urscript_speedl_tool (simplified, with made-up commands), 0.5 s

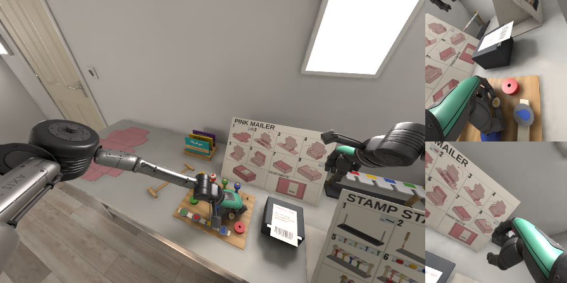R 376 356 315, -1 100 1, 45 0 90, 35, tips 15 22 124, 24 72 125, 6 72 125, -10 40 66, -22 39 60. L 68 568 293, 0 100 0, -97 0 -23, 17, tips 17 -24 106, 17 -69 108, 6 -43 74, -10 -41 66, -21 -39 60. Base. Head 9 31. Camera 571, -1 58 81, 100 1 0

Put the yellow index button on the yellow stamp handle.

right: speedl(in_tool([0.000, 0.000, 0.000, 0.00, 0.00, 0.00]), a=5)
right: rq_move(161)
right: set_thumb([0.000, 0.000, 0.000])
right: set_index([0.000, 0.000, 0.000])
right: set_middle([0.000, 0.000, 0.000])
right: set_ring([0.000, 0.000, 0.000])
right: set_little([0.000, 0.000, 0.000])
left: speedl(in_tool([0.000, 0.000, 0.000, 0.00, 0.00, 0.00]), a=5)
left: rq_move(232)
left: set_thumb([0.002, -0.005, 0.000])
left: set_index([0.003, 0.012, 0.000])
left: set_middle([0.000, 0.000, 0.000])
left: set_ring([0.000, 0.000, 0.000])
left: set_little([0.000, 0.000, 0.000])
set_base([0.000, 0.000, 0.000])
set_head([0.00, 0.00])
